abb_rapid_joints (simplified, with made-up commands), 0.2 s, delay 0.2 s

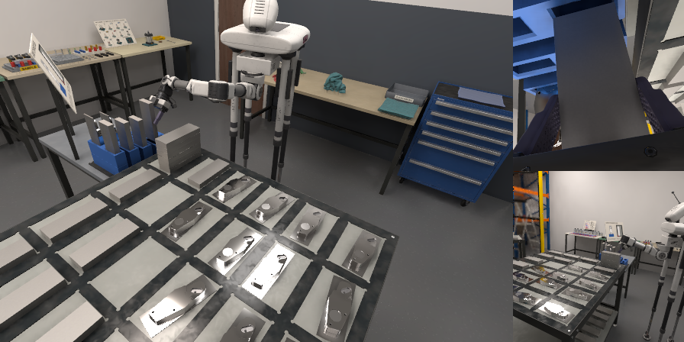R joints 2 106 94 114 120 90 76, 617 -429 139, 67 -18 -72, 26 96 0, 75. Torso joints 675. Base. Camera 1751 503 820, -78 -23 -58, -32 94 6
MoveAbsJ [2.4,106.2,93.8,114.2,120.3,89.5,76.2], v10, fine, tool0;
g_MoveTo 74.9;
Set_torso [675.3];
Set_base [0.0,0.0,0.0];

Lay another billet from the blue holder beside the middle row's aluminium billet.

MoveAbsJ [0.3,106.5,92.6,116.3,120.7,90.2,73.2], v80, fine, tool0;
g_MoveTo 64.8;
